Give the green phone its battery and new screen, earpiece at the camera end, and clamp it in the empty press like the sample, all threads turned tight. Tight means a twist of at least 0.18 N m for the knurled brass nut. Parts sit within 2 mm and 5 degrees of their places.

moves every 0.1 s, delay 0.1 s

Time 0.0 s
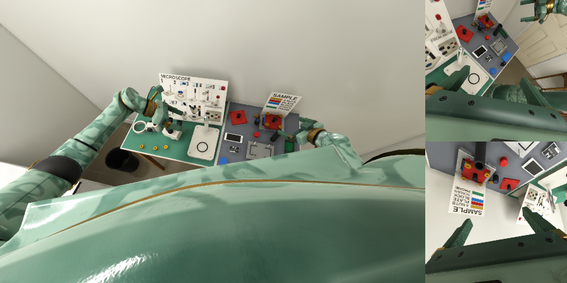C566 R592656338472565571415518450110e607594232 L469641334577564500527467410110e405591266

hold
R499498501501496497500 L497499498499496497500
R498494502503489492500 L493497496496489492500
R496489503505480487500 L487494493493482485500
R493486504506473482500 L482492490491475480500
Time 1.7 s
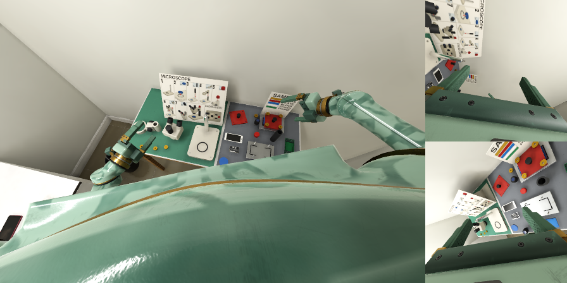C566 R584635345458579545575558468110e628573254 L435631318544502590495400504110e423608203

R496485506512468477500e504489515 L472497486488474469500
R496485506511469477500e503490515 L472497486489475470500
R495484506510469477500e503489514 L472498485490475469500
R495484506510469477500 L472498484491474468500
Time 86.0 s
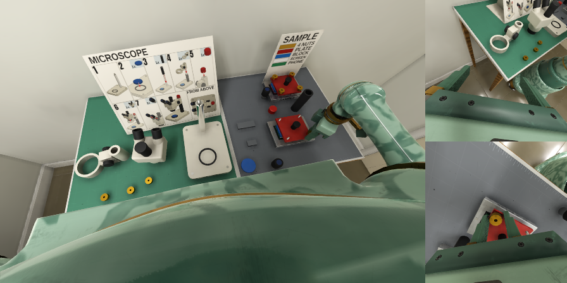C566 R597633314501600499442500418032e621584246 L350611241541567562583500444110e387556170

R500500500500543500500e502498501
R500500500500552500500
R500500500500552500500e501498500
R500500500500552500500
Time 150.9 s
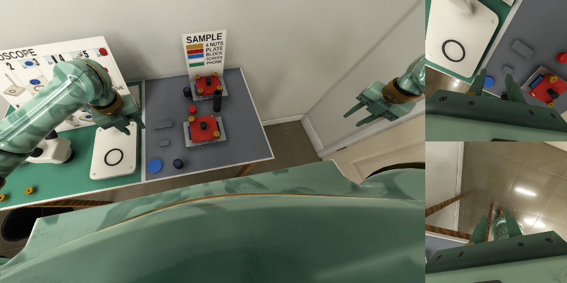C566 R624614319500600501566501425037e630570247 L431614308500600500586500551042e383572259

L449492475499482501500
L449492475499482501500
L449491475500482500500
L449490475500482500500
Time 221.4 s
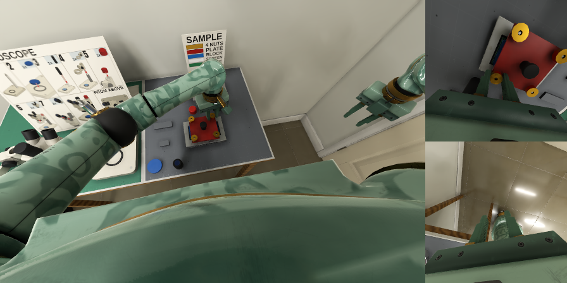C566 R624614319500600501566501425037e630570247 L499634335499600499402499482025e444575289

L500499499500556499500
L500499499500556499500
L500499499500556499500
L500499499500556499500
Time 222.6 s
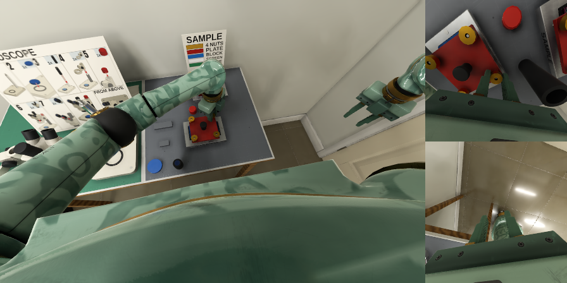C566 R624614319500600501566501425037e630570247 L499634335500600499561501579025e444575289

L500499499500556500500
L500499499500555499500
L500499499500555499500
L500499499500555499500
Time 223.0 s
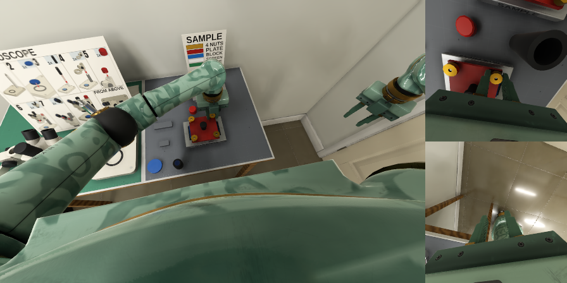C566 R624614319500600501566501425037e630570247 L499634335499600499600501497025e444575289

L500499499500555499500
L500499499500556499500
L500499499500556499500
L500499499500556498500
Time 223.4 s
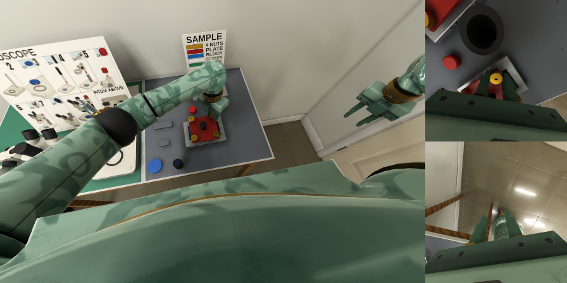C566 R624614319500600501566501425037e630570247 L499634335499600499572501431025e445575289

L500499499500548498510
L500499499500509499508
L499500500499468500500
L499500500499448500500
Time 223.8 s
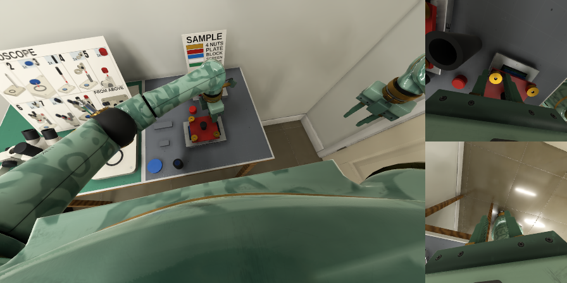C566 R624614319500600501566501425037e630570247 L500634335500600500543500410033e444575289

L500500500500444500500e499497501
L500499499500444501500
L499499499499444501500
L500499500500444500500
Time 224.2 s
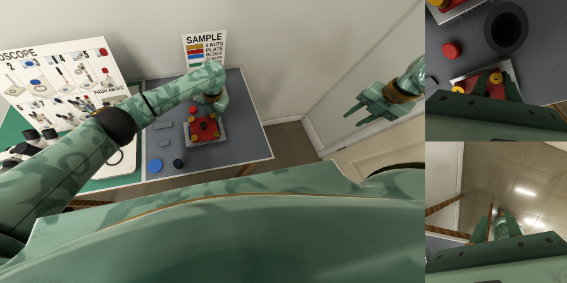C566 R624614319500600501566501425037e630570248 L499635335499600499596500471033e444574290

L500500500500445500500
L500500500500444500500
L499500500500444501500
L500499500499445501500
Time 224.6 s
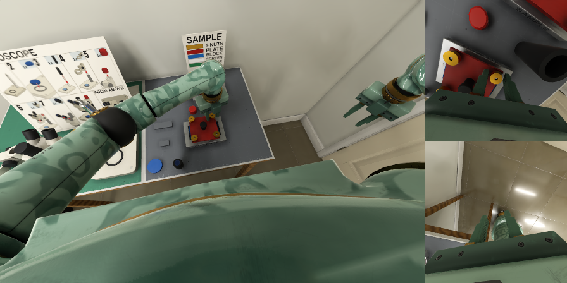C566 R624614319500600501566501425037e630570247 L499635336500600500580500561033e444575290

L500499499499445500500
L500499499500445500500
L500500500500444501500
L500500500500444501500
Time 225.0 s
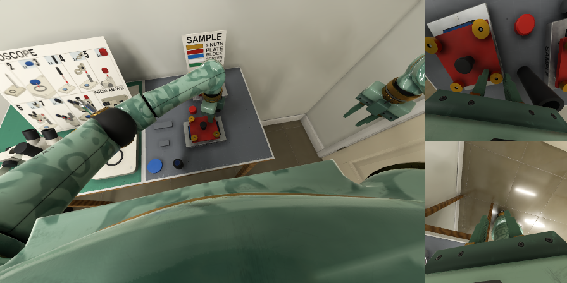C566 R624614319500600501566501425037e630570247 L499635336500600499509501600033e444575289

L500500499500444500500
L500500499500445500500
L500499500499445500500
L500499500499444500500
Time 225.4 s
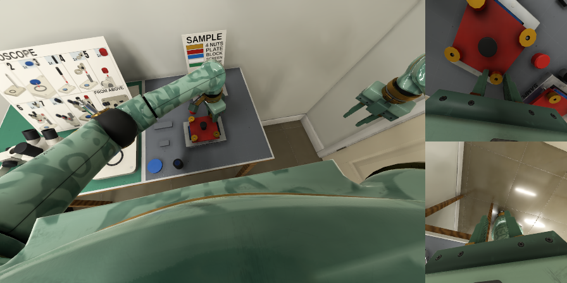C566 R624614319500600501566501425037e630570247 L499635336500600499432500573033e445575289

L500499499500445500500e498499502
L500500499500445500500
L499500500500445500500
L499500500500445501500
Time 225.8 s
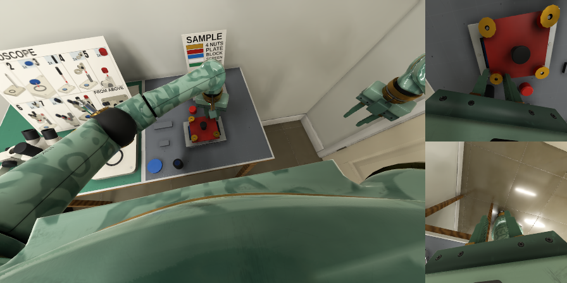C566 R624614319500600501566501425037e630570247 L499634335500600499400500509033e444575289

L500499499499444501500
L500499499499444500500
L500500500500444500500
L500500500500445500500
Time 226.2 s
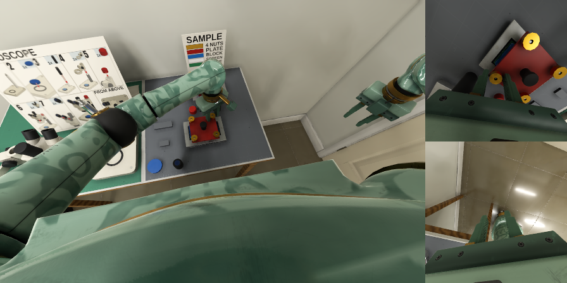C566 R624614319500600501566501425037e630570247 L499634335500600499427499432033e444575289

L500499500500448500500
L500499500500468500500
hold
L500500499
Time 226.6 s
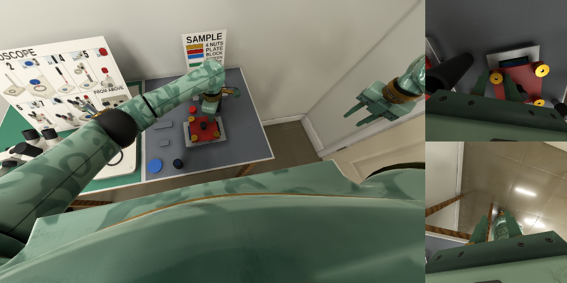C566 R624614319500600501566501425037e630570247 L499634336500600499479499402033e444575289

hold
hold
hold
L500499500500523500467
L500499500501546500500
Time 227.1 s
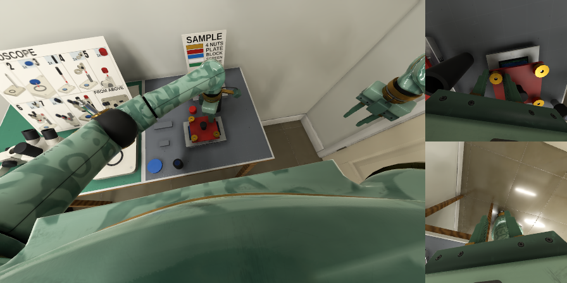C566 R624614319500600501566501425037e630570247 L499634335500600499478499402033e444576289

L500500500501555500500
L500500499500556500500
L500500499500555500500
L500500499500556499500
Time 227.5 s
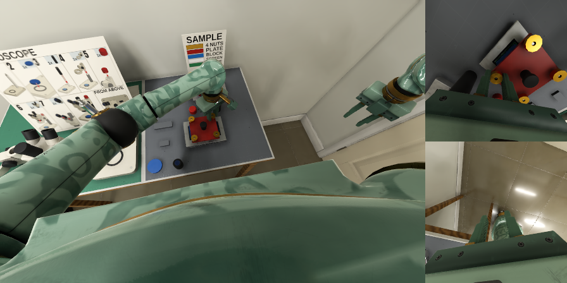C566 R624614319500600501566501425037e630570247 L499634336499600499418499443024e445575289

L500500499500556499500
L500500499500556499500
L500500499500556499500
L500500499500556499500
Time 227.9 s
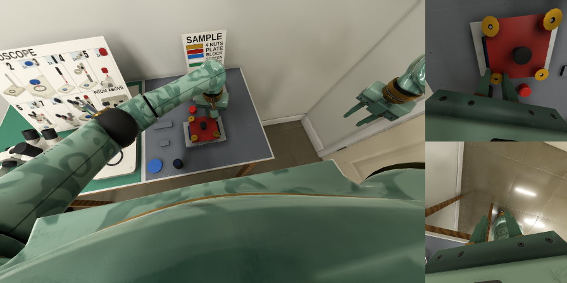C566 R624614319500600501566501425037e630570247 L499634336499600499403499524024e445575289

L500500499500555499500
L500500499500555499500
L500500499500555499500
L500500499500556499500
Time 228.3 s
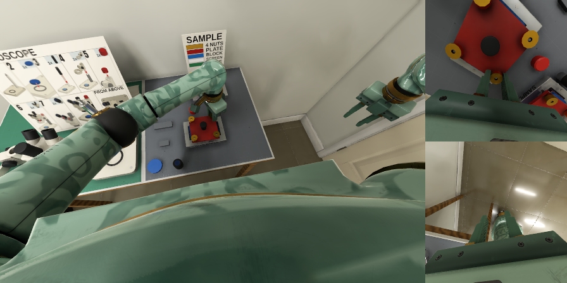C566 R624614319500600501566501425037e630570247 L499634336499600499452500588024e445575289

L499500499500556499500
L499500499500556499500
L499500499500556499500
L500500499500556500500
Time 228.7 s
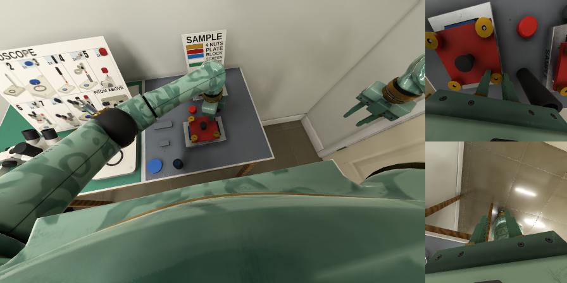C566 R624614319500600501566501425037e630570247 L499635335500600500533501594024e444575289

L500500499500556500500
L500499500500493500500
hold
hold
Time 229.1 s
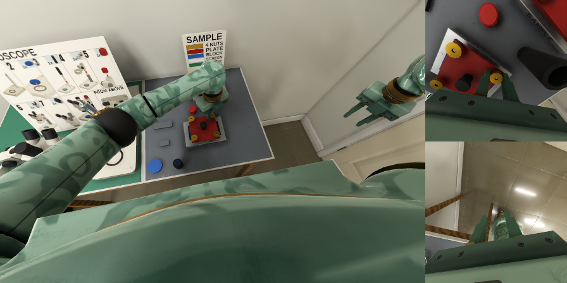C566 R624614319500600501566501425037e630570247 L499635335500600499573501569025e444575289

hold
hold
L500499500500505500500
L500499500500511500500
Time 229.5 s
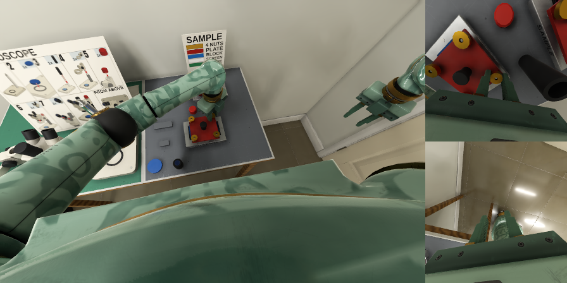C566 R624614319500600501566501425037e630570247 L500635336500600499565501576024e444575289

L500499500500514500500
L500500500500497500500
hold
hold
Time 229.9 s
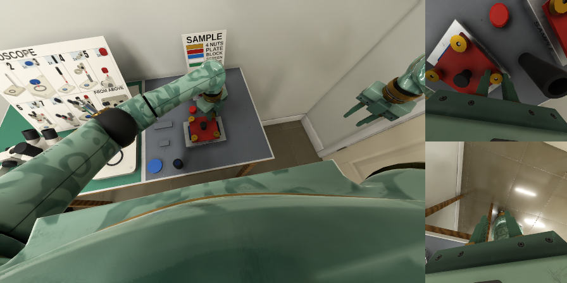C566 R624614319500600501566501425037e630570247 L499635336500600499568501573025e445575289

hold
hold
L500500499500505500500
L500500499500511500500
L500500500500514500500
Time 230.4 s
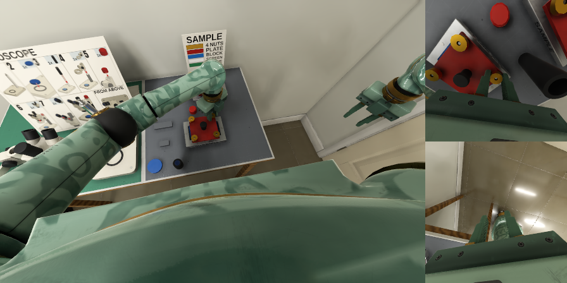C566 R624614319500600501566501425037e630570247 L499635336500600499571501571024e444575289

L500500500500515500500
L500500500500516500500
L500500500500516500500
L500500500500515500500
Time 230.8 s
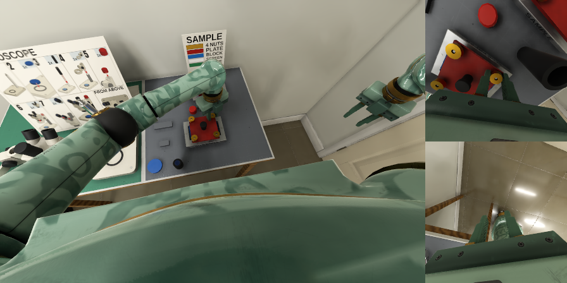C566 R624614319500600501566501425037e630570247 L499635336499600499584501554025e445575289

L500500500500515500500
L500500500500515499500
L500499500501513499512
L500499499501508500500
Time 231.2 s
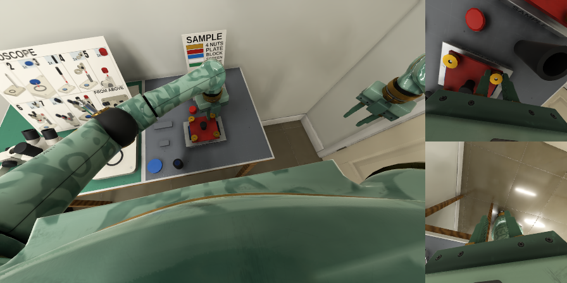C566 R624614319500600501566501425037e630570247 L499635336500600499594501535025e445575289

hold
L500500500500501500500
L500500500
hold
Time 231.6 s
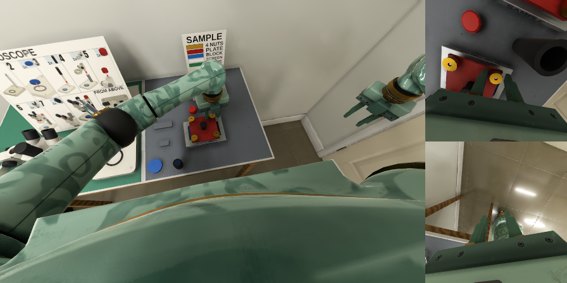C566 R624614319500600501566501425037e630570247 L499635336500600500595501530037e444575289

hold
L500487499500499500505
L500474499500497500500
L500471496500486500500
L501476492499475500500
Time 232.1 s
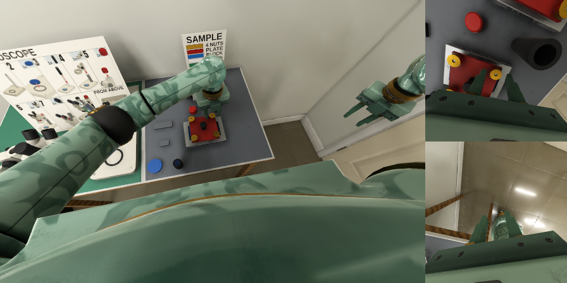C566 R624614319500600501566501425037e630570247 L500629335500600500595500532042e443573290

L502486490499469500500
L502495489499467500500
L502499489499467500500
L502499489500467500500
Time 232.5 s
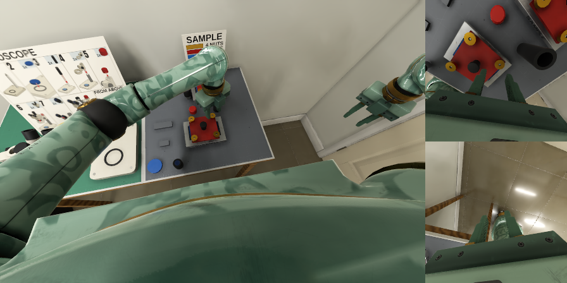C566 R624614319500600501566501425037e630570247 L500623332500600499572500569042e440571292

L502499489500466500500
L502500489499466500500
L502500490499467500500
L502499489499467500500
